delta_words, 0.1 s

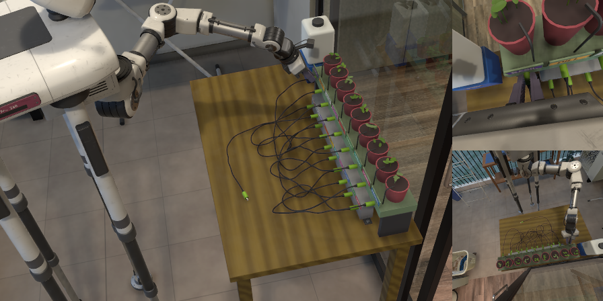R 179 1216 1501, 56 82 9, 16 0 -99, 12. Base. Camera 1335, -7 72 69, 100 10 0

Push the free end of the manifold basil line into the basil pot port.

R left 2 tipaway 0 open 16 B500500500
